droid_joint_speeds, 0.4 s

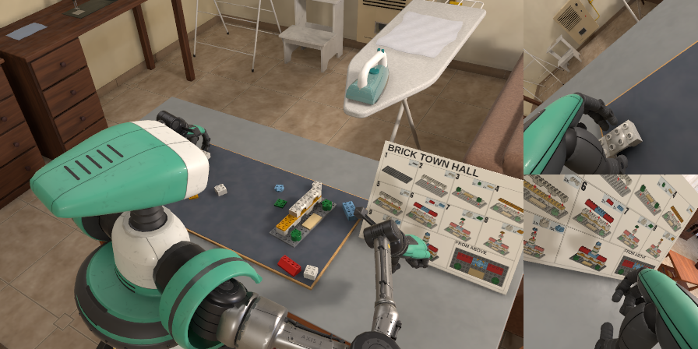R joints 72 65 -70 108 48 -68 59, 558 -289 102, 0 0 -100, 98 -21 0, 19, tips 17 23 106, 17 70 108, 6 43 74, -10 40 66, -21 39 60. L joints 15 65 -2 79 58 -55 9, 517 582 38, 0 1 -100, -96 -29 0, 44, tips 15 -17 124, 24 -76 126, 6 -76 125, -10 -40 66, -21 -39 60. Torso joints 241. Base. Camera -217 -744 1148, 46 61 -64, 75 -65 -8

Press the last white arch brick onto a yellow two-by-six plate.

[0.00, 0.00, 0.00, 0.00, 0.00, 0.00, 0.00, 0.80, 0.000, 0.000, 0.000, 0.000, 0.000, 0.000, 0.000, 0.000, 0.000, 0.000, 0.000, 0.000, 0.000, 0.000, 0.000, 0.01, -0.01, -0.01, -0.01, -0.01, 0.01, -0.01, 0.86, 0.000, -0.032, 0.000, 0.000, 0.035, -0.001, 0.000, 0.033, 0.000, 0.000, 0.000, 0.000, 0.000, 0.000, 0.000, 0.000, 0.000, 0.000, 0.000]
